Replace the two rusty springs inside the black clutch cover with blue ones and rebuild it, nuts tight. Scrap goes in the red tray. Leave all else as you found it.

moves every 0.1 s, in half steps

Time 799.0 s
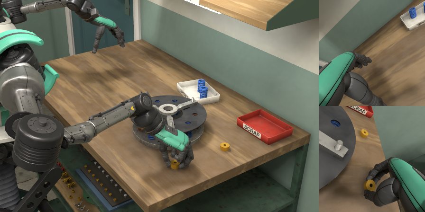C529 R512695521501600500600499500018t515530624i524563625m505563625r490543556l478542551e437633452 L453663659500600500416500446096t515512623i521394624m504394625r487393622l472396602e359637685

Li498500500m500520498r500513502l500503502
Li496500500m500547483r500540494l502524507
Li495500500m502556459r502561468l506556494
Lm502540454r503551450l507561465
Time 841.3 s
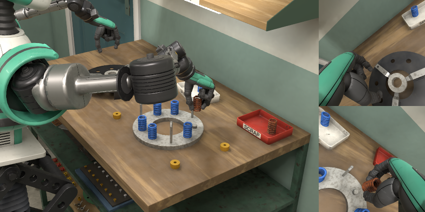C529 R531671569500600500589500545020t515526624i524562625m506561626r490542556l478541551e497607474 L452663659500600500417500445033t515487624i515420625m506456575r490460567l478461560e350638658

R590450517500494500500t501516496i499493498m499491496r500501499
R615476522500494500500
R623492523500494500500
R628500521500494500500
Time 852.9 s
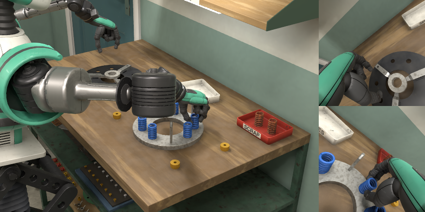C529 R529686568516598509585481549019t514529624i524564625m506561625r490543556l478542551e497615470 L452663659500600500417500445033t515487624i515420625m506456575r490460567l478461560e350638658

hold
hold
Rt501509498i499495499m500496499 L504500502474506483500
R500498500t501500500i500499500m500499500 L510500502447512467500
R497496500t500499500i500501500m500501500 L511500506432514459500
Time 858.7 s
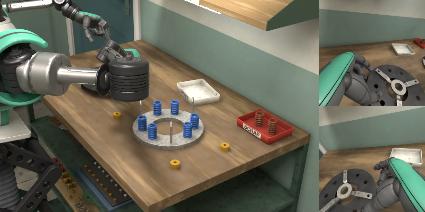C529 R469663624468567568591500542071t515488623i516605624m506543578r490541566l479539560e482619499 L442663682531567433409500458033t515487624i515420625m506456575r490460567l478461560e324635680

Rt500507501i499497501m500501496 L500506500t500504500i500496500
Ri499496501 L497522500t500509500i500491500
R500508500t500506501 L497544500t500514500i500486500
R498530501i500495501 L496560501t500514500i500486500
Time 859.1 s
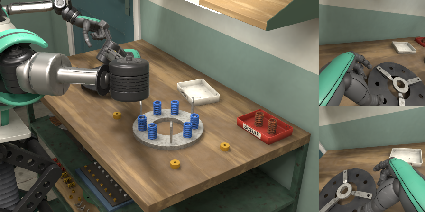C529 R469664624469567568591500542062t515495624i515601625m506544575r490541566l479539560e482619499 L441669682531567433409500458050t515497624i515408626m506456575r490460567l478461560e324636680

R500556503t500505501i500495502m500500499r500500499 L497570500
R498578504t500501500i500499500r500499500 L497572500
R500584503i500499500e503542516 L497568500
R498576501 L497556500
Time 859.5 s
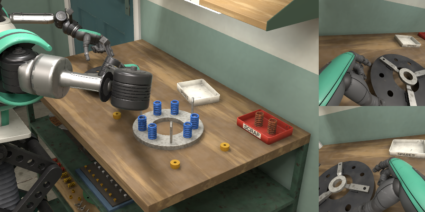C529 R469679625468567568591500542059t515497624i515598626m506544574r490540566l479539560e483627501 L441682682531567433409500458060t515504624i515402626m506456575r490460567l478461560e324641679

R498556501m500500501 L498542501
R499530498t500499500r500501500 L500522500
R499510498499500498500
hold
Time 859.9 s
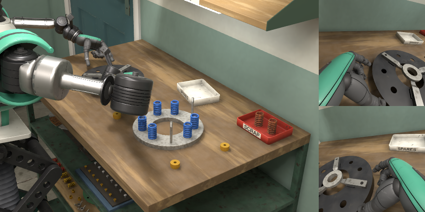C529 R469685625469567567591500542060t515496624i515598626m506544575r490540566l479539560e483631502 L441687682531567433409500458060t515504624i515402626m506456575r490460567l478461560e325644678

R500498500
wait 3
L500498500
hold
L498498501
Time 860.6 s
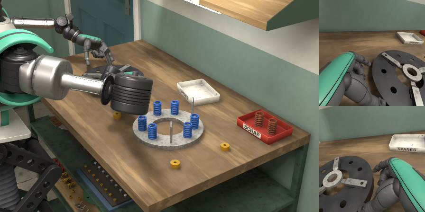C529 R469684625469567567591500542060t515496624i515598626m506544575r490540566l479539560e483631503 L441686682531567433409500458060t515504624i515402626m506456575r490460567l478461560e325644678

hold
hold
R505514503500496500500 L499514493500496500500
R508528506500494500500 L498528489500494500500
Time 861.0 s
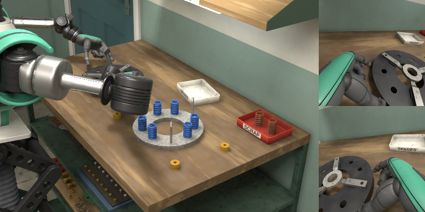C529 R469685625468567567590500543060t515496624i515598626m506544575r490540566l479539560e483631503 L441687682532567433410500457060t515504624i515402626m506456575r490460567l478461560e324643678

R507538505 L498538491498494501500
R501538502 L500538497
R495530507 L503532492
R492522515 L507522483
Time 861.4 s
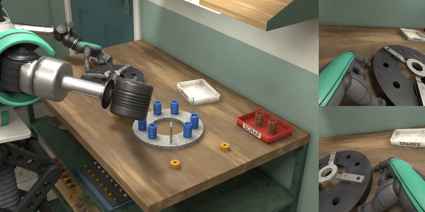C529 R470693626467567566589500545060t515496624i515598626m506544575r490540566l479539560e483636504 L441694680534567433411500455060t515504624i515402626m506456575r490460567l478461560e324646677

R489510518e503504524 L510510481
R490502516 L510504481
R493496514 L508498485
R494498511 L505498490
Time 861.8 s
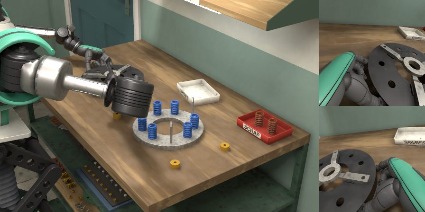C529 R468694629467567566589500545060t515496624i514598625m506544575r490540566l479539560e483636508 L443696677533567433411500455060t515504624i515402626m506456575r490460567l478461560e325647677

R495494507500498500500 L503492495
R497490505 L502490496
R495482504i502499500 L502482496
R495476504i503499500 L502476496i502500500
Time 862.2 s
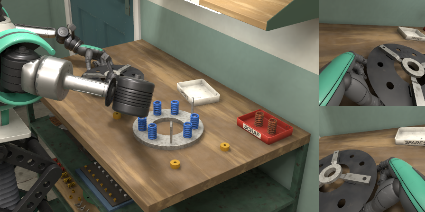C529 R468693630467567566589500545061t513495624i513598625m506544575r490540566l479539560e483636509 L443695676533567434411499454060t514504624i512402625m506456575r490460567l478461560e325647677

R495468504 L500470494i504501500
R494466502t505502501i504498501 L500468494t503500501
R494468502t507503501 L500470494t505500501
R495474504t509504502i504497502 L502474493t506500501i505501501
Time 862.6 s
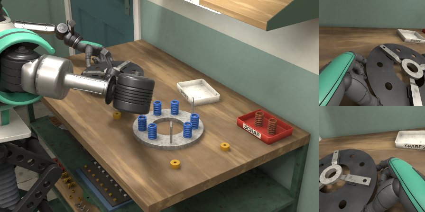C529 R468689630467567566589500545063t509494623i513600624m506544575r490540566l479539560e484634508 L443691677533567434411499454061t511505624i513402625m506456575r490460567l478461560e324644678

Rt510504502i504496502 Lt507499501
R495486504t511504502 Lt508499500
Rt509504502 Li505502501
Rt506509502i502490502m500500498r500500499l500500499 Lt508499500
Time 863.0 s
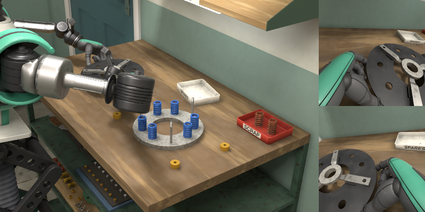C529 R468688630467568566589500545064t510493624i514600625m506544575r490540566l479539560e484633508 L443690677533567434411499454061t512504624i514401625m506456575r490460567l478461560e324644678

Rt505511502i501489502m500500497r500500497l501500497 Lt508499501i504503502
R493478504t505512502i501489502 L501482492t508499501i504503502
R493462504498500501500t506512502i502489502m500500497r500500497e505472503 L501466492499502498500t508499501
R495440504i503489502m501500497r500500497l500500497e505456503 L502446493t508498501i504504501
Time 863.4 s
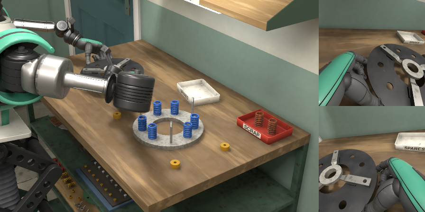C529 R468686630467568566590501545059t507496624i512597625m506544571r490540563l479539557e484631508 L443688677534567433411499454063t514506624i515400625m506456575r490460567l478461560e324643678

R495426504498498501500t508507502i503493502m501500497e504448502 L502432493497502500500t503494501i501506501m500500499r500500499l500500499
R500414500498498501500t508507502m500500497r500500497l500501498e500444494 L505420485496502501500t501488502i500510502m500500497r500500497l501500497
R504406489497498503500m500500497r500501498l500501499e496440483 L510412475t501483502i500515502
R518416469m500500497l500501499e489446457 L524420455498502501500i502514502m500500497r500500497
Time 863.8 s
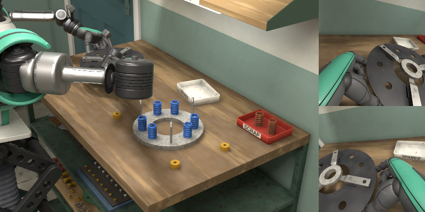C529 R469672629466569564590503544058t507497624i512597625m506544567r490541560l479540554e484621506 L444675676533565432411497454054t510500625i512406626m506456572r490460564l479461558e324638679

R532442443t508508502i503492501r499501499l500501499 L540444430t505491501i503509501m500500497r500500497l501500497
R545470424t508509502i503491502 L553472409t505497501i503503501m500500497r500500497
R550482417t508510502i503490502m500501500r500501499 L559484401t505501500i503500500m500500497r500500497
R548488415t508511502m500501499r500501498l500501499 L559488401t505503500i502498500m500500497r500500497l500500498
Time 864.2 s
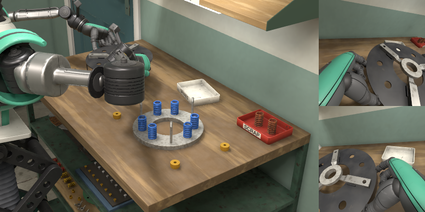C529 R478665615466569564590504544057t506498624i512596625m507544566r490542559l478541553e478618489 L452669662532565431411495454049t510496625i512409626m506456569r490460561l479461555e330643680

R547490417t509508502i503492502m500501498l500501498 L558490402t505503500i503498500m500500497r500499498l500499499
R544490417501502502500t509506502i503494501 L560490405500504497500t506503500i503497500m500500499r499498499e572544501
R540488415501506502500t509504502i503495501l501500500 L564490407500510497500t506503500i503498500m500500501r499499501l500499501e587544496
R534490412500512500500m500500501 L571490408500516497500i503499500m500500503r500500502l500500502e601544491
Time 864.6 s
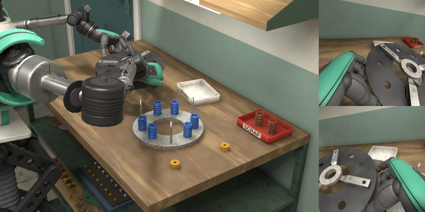C529 R488665597467569565591504542057t506498624i512595625m507545564r490542557l478542552e467621472 L464669645530565430410496457054t509500624i512405625m506456567r490459559l479460554e344652680

R529490408502518499500t509504501i503496501r500500501 L576490410502522499500t506502500i503499500m500500503r500500503
R526492408502522499500t509503501i503497501m500499502l500499501 L578490410502524499500m500500503l500501502
R526490411502522499500t509504501m500499502r500500502l500499502 L578488410500524497500r500500502
R526490411502522499500t509503501m500499502r500499502e417536453 L577490409500524497500t506501501l500500501
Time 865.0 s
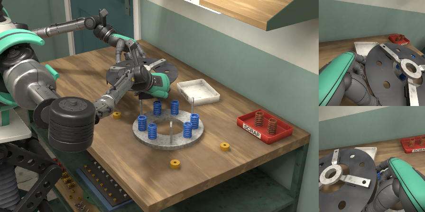C529 R495665578477569569596504528057t506498624i512596625m507544566r490542559l478541553e451627458 L478669629520565427405495470057t509502624i512404625m506456570r490459562l478460556e365659676

R527490413502522499500t509502502i504498501m500500502 L577490409500526497500i503500501m500500501
R526490414502522499500t509502501m500500502r500499502l501499502 L579490408502526499500r500500501l501500501
R526492414500522500500t509502501m500500503 L579492405502524499500m500500501
R530492418500518500500t509501501i503499501r500500502l500499502 L573490404502520499500t506498501i503503501
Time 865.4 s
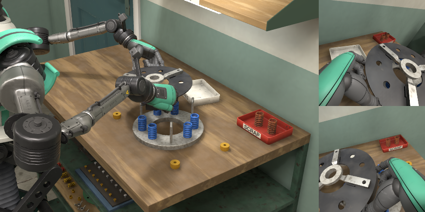C529 R502665559489569571599504512057t506497624i512596625m507544568r490541561l479540555e434633451 L493669612507565424401495487059t509503624i512402625m506456571r490459564l479460557e386660666

R536492423502510499500m500500502e448516487 L563492408500514497500t506494501i503508502m500500499r500500499l500500499
R534502436m500500502r500500502l500500501 L547500420t506489502i503512502m500500497r500500497l500500498
R526518456502500499500t509501501i504498500l501500501 L531518438
R513530478t509505502i504495501 L517528459t506495501i503506501m500500497r500500497l501499498
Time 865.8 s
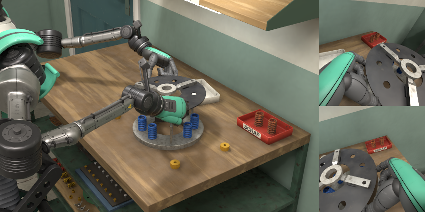C529 R509668545492569572600504507059t506496623i512598625m507544571r490541563l479539557e426635449 L504671598503565424400495492052t509499625i512408626m506456569r490459561l479460556e398659657

R502534496t509506502i504493502m500500498r500500498l500501499 L506534476t506498501i503501501m500500497r500500497l500499498
R497524505t509504502i503495502m500500497 L499524487t506500501i503499501r500499498
Ri503496501 Lt506501501i503499501m500500499
Rt509502501 Lm500500501r500500501l500500501
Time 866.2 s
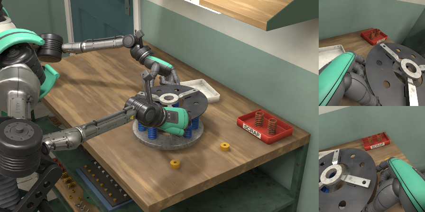C529 R510674543492569572600504507059t506497624i512597625m507544569r490541561l478540556e426634449 L505678597503565424400496492056t508501625i512404626m506456566r490459559l478459554e398662655

Rt509505502i504494502 L497488487t506497501i503504501m500500502r500500502
Ri503495502r500500499l501500499 Lt506491501i503510501m500500501r500500501
Rt509503501i503497501 Lt507486502i504514502m500500499r499499498l500500499
R497492505502494499500t509505501i503495501 L491490487502498499500m500500497l500499498e497496508
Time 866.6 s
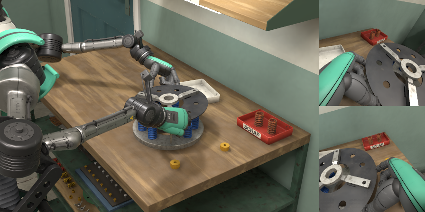C529 R510674543492569572600504507059t506497624i512597625m507544568r490541561l479540555e426634449 L505678597503565424400496492051t509498625i512409626m506456568r490459560l478459555e398662655

R498492504502490499500t509509502i504490502 L484490482502494499500t506494501i503505501r500499497e491498514
Rt509510502i504489502m500501498r500501498l500501498 Lt506499500i503500500m500500497r500499498l501499498
Rt509507502i504492502m500500497 Lt506502500i503498500m500499499
Rt509505501m500500497 Lt506503500i503497500m500499500r500500501l501501500
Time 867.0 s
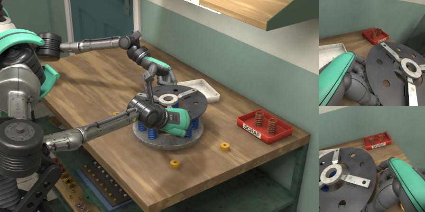C529 R510675543490569572599504510056t506498624i512595625m507544567r490542559l479541553e427634449 L503678596506565424401495488048t509496625i512410626m506456564r490457557l479458552e397662657

Rt509504501i504496501m500500499 L497490487t506504500i503496500m500500502r500501502l500501502
Rt509503501m500500501r500500501l500499501 Lm500501503r500501503
R495490507502498499500t509503502i503497501m500500503r500500502l500499502 L497490487500500497500t506503500i503498500m500501504r500501503l500501503
R497488508502496499500m500500503r500499503 L494488487500498497500m500500504r500501503
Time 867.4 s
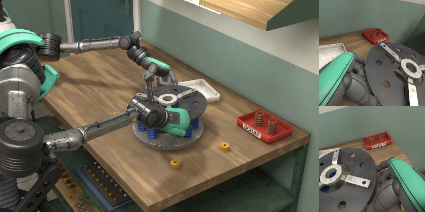C529 R510675543489569572599504511057t506497623i512596625m507544567r490542560l478540554e427634449 L503678596506565424401495488054t509500624i512405625m506456567r490459560l478459554e396662657

Rm500500503l500499502 L492488488l501501502
Rt509503501m500500503r500499502l501499502 Li503500501m500500502r500500502
Lt507501501m500500502l500500501
Ri503497501r500500502 Ll500500501
Rm500500501l500500501 Lr500500501l500500501
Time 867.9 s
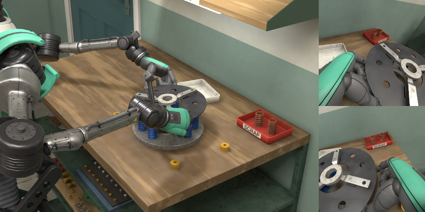C529 R511674543489569571599504512058t506497623i512596625m507544571r491540563l479539557e427634449 L502678596507565424401496487059t509503624i512403625m506456571r490459563l478460557e396662657

R495490507
Rm500500501 L499490487t506495501i503505501
R497490505 L502490487t506492502i503509502m500500497r500500497l500499498
Lt506491502l501499498
Rt509500502i503500501l500500501 Lt507495501i503505501m500500497l501499498
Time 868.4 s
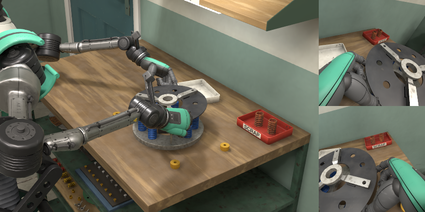C529 R511674543489569571599504512058t506497623i512596625m507544572r491541564l479539557e427634449 L503678596507565424401496487055t509501624i512406626m506456569r490459561l478460556e396662657

R497490508 Lt507497501i503502501m500500497r500499497l500499498
Lt506499501i502501501r500499498l500500498
Rt509504501i503496501 Lt506500501i502500500m500500499r499500500l500501500
R495492507t510509502i504490502l500500499 Li503501500m500500502r500500502
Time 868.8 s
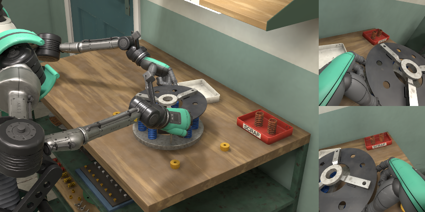C529 R511674543489569571599504512061t505495624i511599625m507544572r491541564l479539558e427634449 L503678596507565424401496487057t508502624i512404626m506456566r490458559l479459554e396662657

R495492510t510515502i504485502m500500497r499500497l501500497 L498492491t507495501i503505501
R495496510t509515502i504484502 L498496491t507492502i503507502m500499500r500500499l500500499
R495500510t509511502i503489502m500500497 L498500491t507495501i503505501m500500498r500499498l500499498
R495504507t509507501i503493501m500500497r500500497l501501498 L498502489t507498501i503503501l500499499
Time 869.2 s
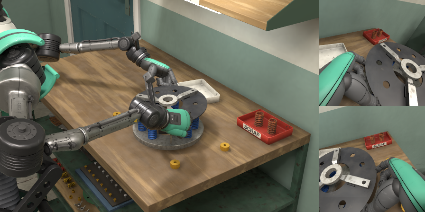C529 R511676543489569571599504512054t506499624i512594625m507544569r490540561l479539555e428634449 L503679596507565424401496487055t508501624i512406626m506456567r490458559l478460554e396662657

R495504507t509505501i503495501m500500497l500501498 L497504487t507499501i503501501
R497504508t509504502i503496501r500501498 L498504489t507500501i503500501m500500501r500501501l501500501
R495502510t509504502i503497501m500500501r500501500 L498504489i503500501m500500502r500501502l501501502
R495500510t509503502i503498501r500501502l500500501 L498500489t507497501i503503501m500500503
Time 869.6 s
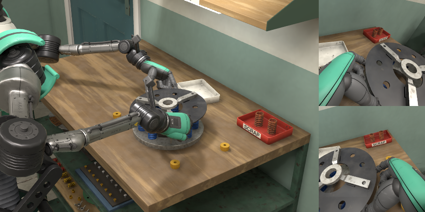C529 R511678543488569571599504512056t506498624i512594625m507544566r490541559l479540553e428634450 L503682596507565424401496487058t508503624i512403626m506456567r490459560l479460554e396663656

Rt509503501m500500503r500500502l500500502 Lt507493501i503508501m500500501
Ri503498501r500500503l501500502 Lt507488502i503513502m500500498r499500499l500499499
Rt509503501m500500502l501499502 Lm500500497r500500497l500499498
Rm500500502 Lt507494502i503506501m500500497
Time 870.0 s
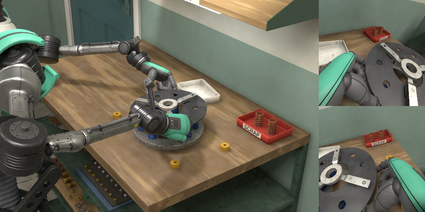C529 R511679543489569571599504512057t506498623i512596625m507544569r490541562l479540556e428634450 L503682596507565424401496487050t509498625i513409626m506456567r490459560l479459554e395664656

Rr500499501l500500501 L498490489t506499501i502500500m500499497r500499498l500499498
R494496508m500500502r500499501l500500501 L498496489500502497500t506501501i502498500m500499499
R494504508 L498502489t506501500i502497500m500500501r500500501l500500501
R495510507r500500501 L498508489t506501500m500501503r500501502
